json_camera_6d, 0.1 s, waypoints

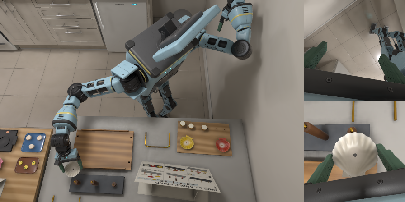R -452 383 1200, 11 86 50, -98 17 -7, 89. L 475 -496 1367, 1 45 89, -73 62 -30, 110. Base. Camera 1378, -2 -45 -89
{"right": {"position": [-0.452, 0.383, 1.200], "rotation": [0.146, 0.487, -0.861, -0.983, 0.172, -0.069], "gripper": 0.089}, "left": {"position": [0.475, -0.496, 1.367], "rotation": [0.685, 0.649, -0.332, -0.729, 0.615, -0.300], "gripper": 0.110}, "base": [0.000, 0.000, 0.000]}

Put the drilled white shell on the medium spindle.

{"right": {"position": [-0.451, 0.383, 1.200], "rotation": [0.147, 0.486, -0.862, -0.983, 0.169, -0.072], "gripper": 0.086}, "left": {"position": [0.474, -0.497, 1.367], "rotation": [0.686, 0.643, -0.342, -0.728, 0.619, -0.296], "gripper": 0.110}, "base": [0.000, 0.000, 0.000]}
